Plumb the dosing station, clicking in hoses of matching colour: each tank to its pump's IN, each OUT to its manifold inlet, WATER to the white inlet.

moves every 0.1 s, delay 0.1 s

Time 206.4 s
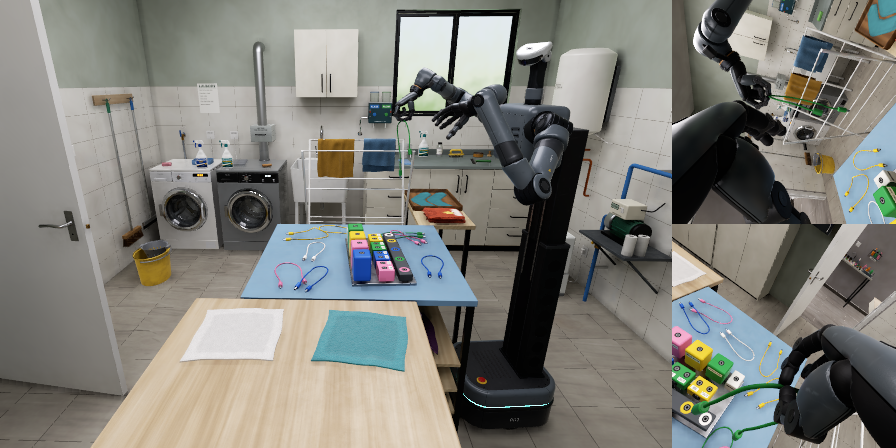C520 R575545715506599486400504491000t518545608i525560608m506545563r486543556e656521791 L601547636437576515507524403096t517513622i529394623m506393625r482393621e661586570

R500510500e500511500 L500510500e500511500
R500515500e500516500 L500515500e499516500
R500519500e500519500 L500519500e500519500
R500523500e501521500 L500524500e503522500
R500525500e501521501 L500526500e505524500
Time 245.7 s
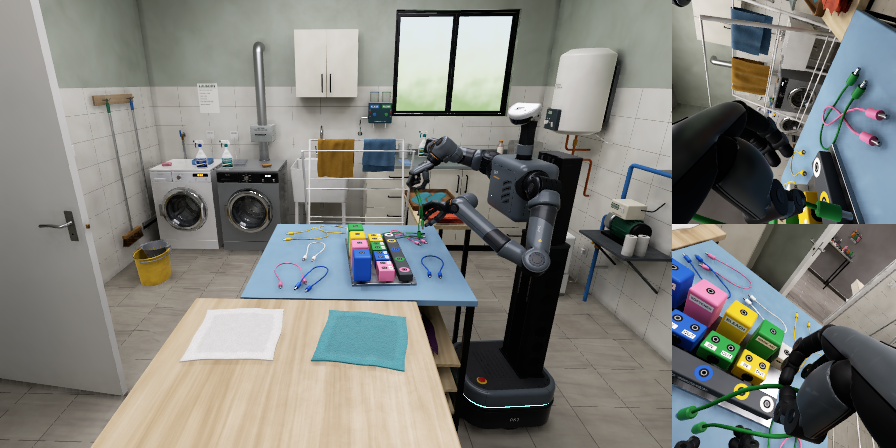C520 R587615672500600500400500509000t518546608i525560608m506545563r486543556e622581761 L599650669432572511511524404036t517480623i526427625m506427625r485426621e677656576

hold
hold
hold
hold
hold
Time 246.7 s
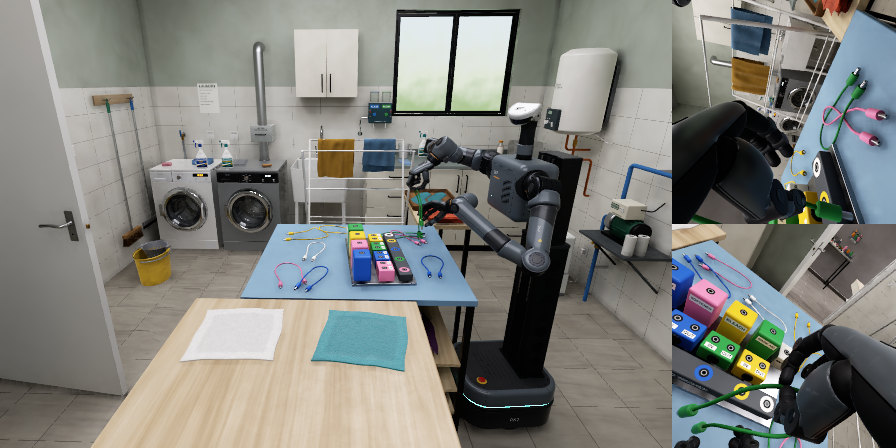C520 R587615672500600500400500509000t518546608i525560608m506545563r486543556e622581761 L599650669432572511511524404036t517480623i526427625m506427625r485426621e677656576

hold
hold
hold
L504509490497500503500
L505518482495500505500e522492482
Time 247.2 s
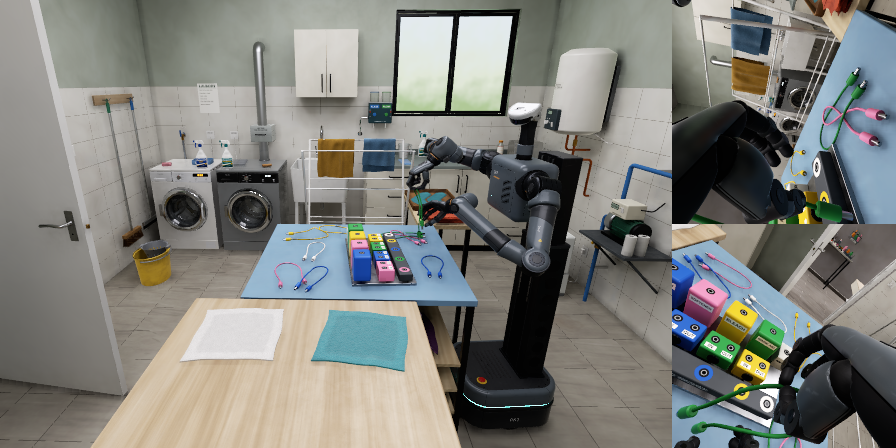C520 R587615672500600500400500509000t518546608i525560608m506545563r486543556e622581761 L599650669432572511511524404036t517480623i526427625m506427625r485426621e677656576

L496517484496500504500
L485511490t500497500i500503500m500503500r500503500
R499500501 L482506495i500502500m500501500r501507500
L485503499t501491499i500505499m500503499
L492501500t500501500i500501500m500501500r500502500
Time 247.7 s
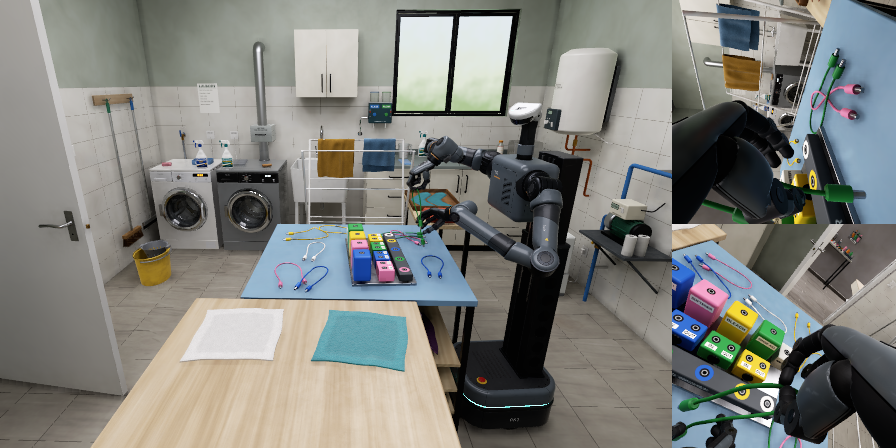C520 R587615672500600500400500508000t518546608i525560608m506545563r486543556e622581761 L596657662428569507509520402034t517478623i526428625m506428625r485428621e682653571

Lt500494499i500505499m500503499r500503500
Lt499502500i500500501m500501500r500498500
Lt500496500i500502500m500501500r500503500
Lt501490498i500505499m500503500r500503500
Lt500502501i500499500m500501501r500499500
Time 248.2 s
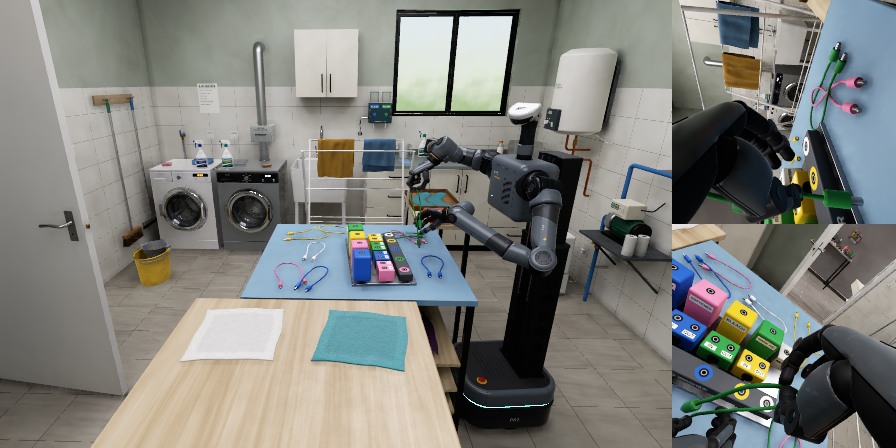C520 R587615672500600500400500508000t518546608i525560608m506545563r486543556e622581761 L593657662428569507509520402026t517474623i525432625m506430624r486432621e680653571

hold
Lm500499500
hold
Lt500501500
hold
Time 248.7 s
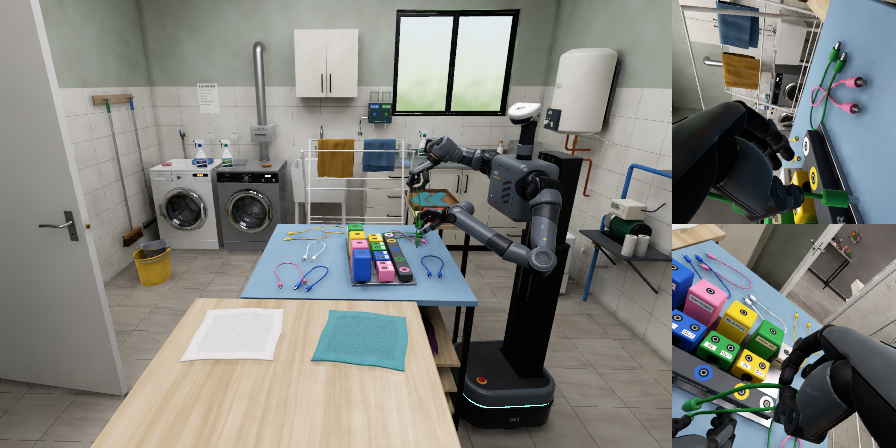C520 R587615672500600500400500509000t518546608i525560608m506545563r486543556e622581761 L593657662428570507509519402028t517475624i526431625m506431625r485431621e681653571

hold
hold
hold
hold
hold
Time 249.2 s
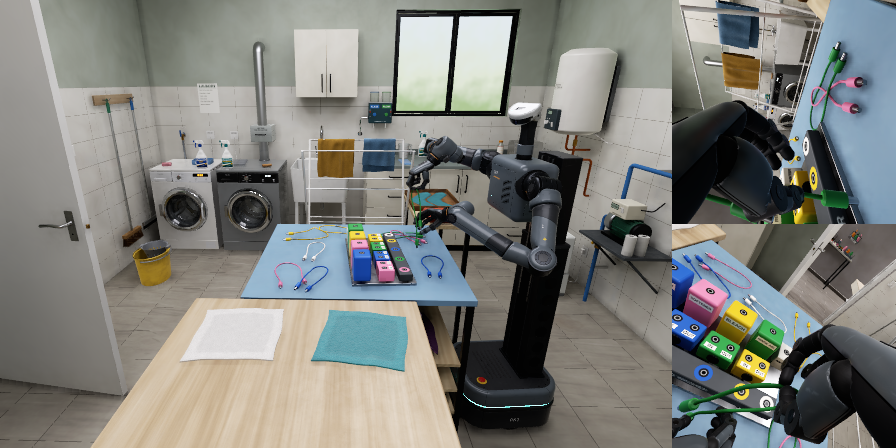C520 R587615672500600500400500509000t518546608i525560608m506545563r486543556e622581761 L593657662428570507509519402028t517475624i526431625m506431624r485431621e681653571

hold
hold
hold
hold
hold
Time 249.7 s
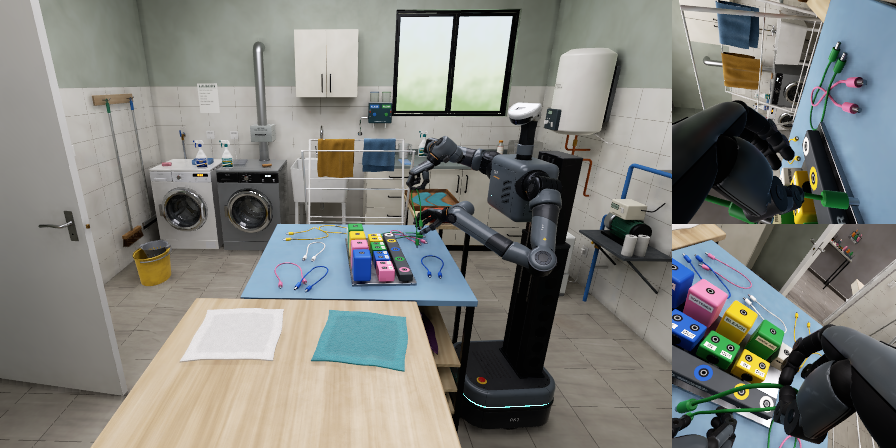C520 R587615672500600500400500508000t518546608i525560608m506545563r486543556e622581761 L593657662428570507509519402028t517475624i526431625m506431624r485431621e681653571

hold
hold
hold
hold
hold
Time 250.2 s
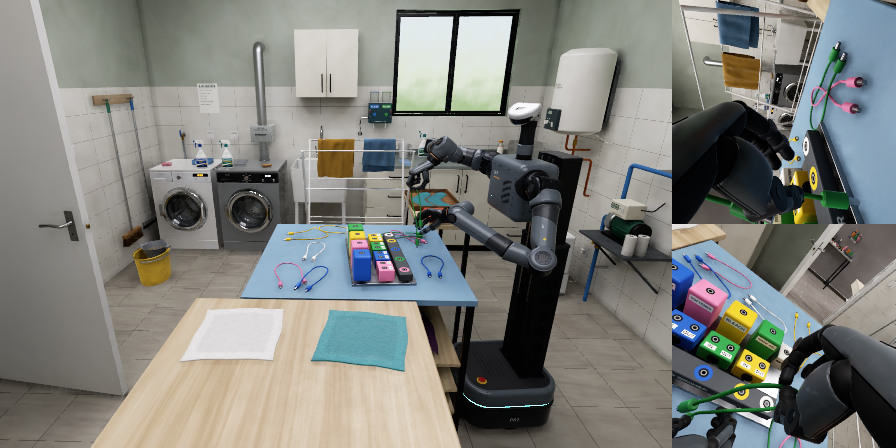C520 R587615672500600500400500508000t518546608i525560608m506545563r486543556e622581761 L593657662428570507509519402028t517475624i526431625m506431624r485431621e681653571

L500505495499500504500
L500510491498500508500
L500512489499500510500
L500512489499500510500
L500508493
